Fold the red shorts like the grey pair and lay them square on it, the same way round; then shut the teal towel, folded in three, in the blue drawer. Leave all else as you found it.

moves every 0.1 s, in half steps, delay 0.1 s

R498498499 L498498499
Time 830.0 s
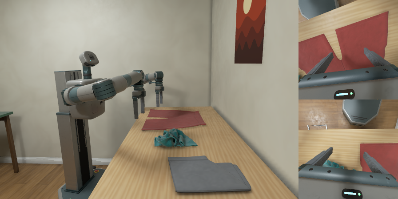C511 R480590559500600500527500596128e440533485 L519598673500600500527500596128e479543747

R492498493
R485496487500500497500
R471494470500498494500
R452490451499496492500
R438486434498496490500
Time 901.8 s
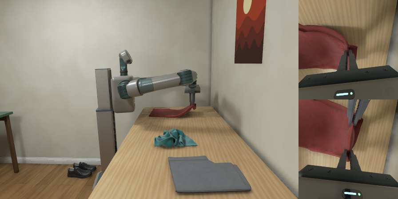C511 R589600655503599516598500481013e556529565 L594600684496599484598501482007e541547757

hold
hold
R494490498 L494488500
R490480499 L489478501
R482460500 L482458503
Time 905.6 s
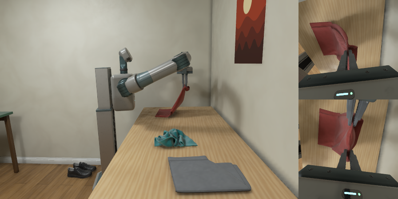C511 R574558658503599514598500481013e549503567 L579558686498599485598499481007e535520762

R497430500e500444506 L497430497e504442493
R497436500e502446504 L497436500e502444494
R496442499e502448504 L497442500e503446497
R498446499e503450503 L497446500e503448497
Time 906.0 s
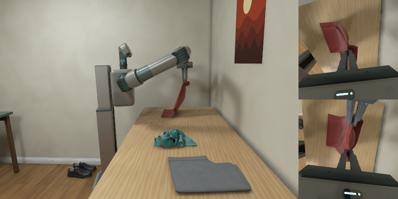C511 R574547658503599514598500481013e549493567 L579547686498599485598499481007e535510761

R498446499e502450501 L498444499e503448497
R498444499e502450501 L498442499e504448495
R497446497e502450501 L498444499e504450495
R497444497e503450503 L496442499e504448495
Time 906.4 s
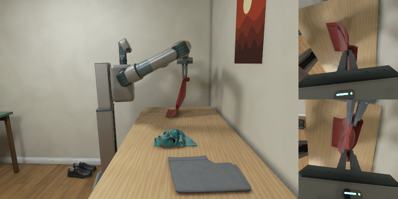C511 R574538658503599514598500481013e549483567 L579537686498599485598499481007e535501761

R496442499e503450503 L496442499e503448497
R497444500e503450503 L497444500e503448497
R497444500e502450504 L497442500e504448495
R498446499e502452504 L497446500e504450495
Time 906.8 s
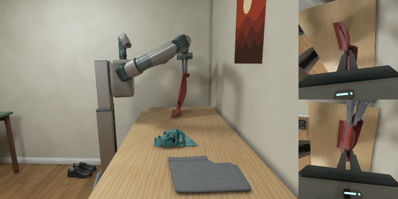C511 R574528658503599514598500481013e549474567 L579528686498599485598499481007e535492762

R498446499e503452503 L498446499e504450495
R497446497e503452503 L497446497e504448495
R496444499e503450503 L497442497e504448495
R496444499e503450503 L496442499e504448495
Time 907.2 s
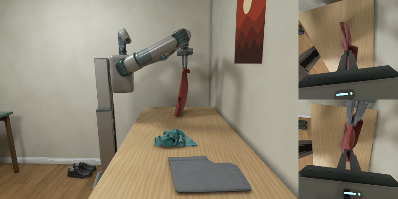C511 R574519658503599514598500481013e549465567 L579519686498599485598499481007e535483762

R497444500e503448503 L497442500e504448495
R498442499e502448504 L497442500e503446497
R498444499e502450504 L497444500e504448495
R497446497e503452503 L498446499e504450495
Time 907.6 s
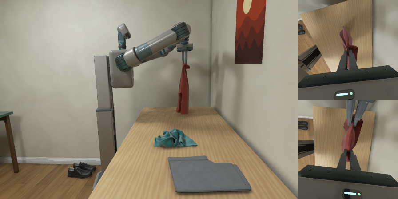C511 R574510658503599514598500481013e549456567 L579510686498599485598499481007e535473762

R496446499e503452503 L497446497e504450495
R496444499e503450503 L497444497e504448495
R497442500e502448504 L496442499e504446495
R497444500e503450503 L497442500e503448497
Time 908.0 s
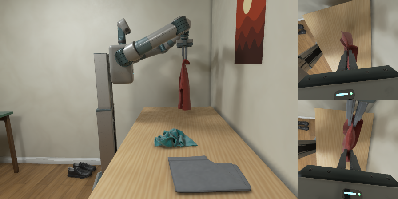C511 R574501658503599514598500481013e549447567 L579501685498599485598499481007e535464762

R497450500e503452503 L497448500e503450497
R497460497e504458501 L497458500e504456498
R497470497e504470501 L496470499e504468498
R497480497e504484501 L496480499
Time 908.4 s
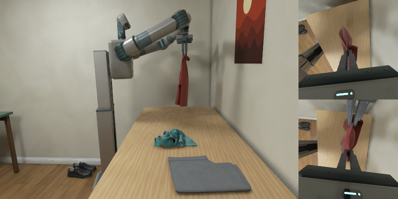C511 R574493658503599514598500481013e549438567 L579493686498599485598499481007e535455762

hold
hold
hold
hold
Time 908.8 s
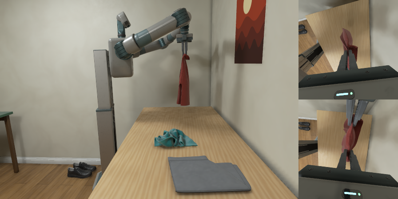C511 R574492658503599514598500481013e549435566 L579491686498599485598499481007e535453762

hold
hold
hold
L498496499
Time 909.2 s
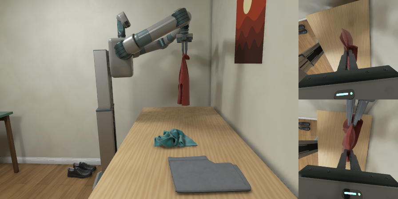C511 R574492658503599514598500481013e549435566 L579491686498599485598499481007e535453762

hold
hold
hold
hold
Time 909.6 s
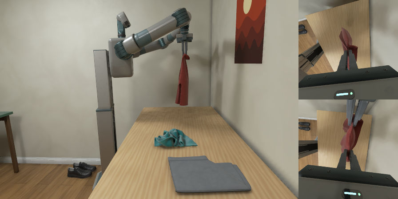C511 R574492658503599514598500481013e549435566 L579491686498599485598499481007e535453762

hold
hold
hold
hold
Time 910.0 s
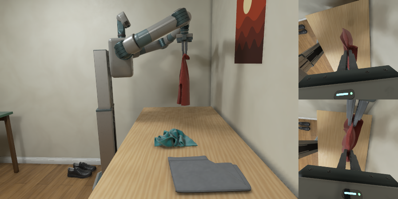C511 R574492658503599514598500481013e549435566 L579491686498599485598499481007e535453762

hold
hold
hold
hold
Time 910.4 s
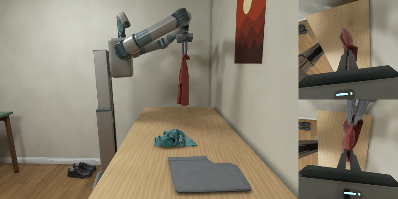C511 R574491658503599514598500481013e549435566 L579491686498599485598499481007e535453762

hold
hold
hold
hold
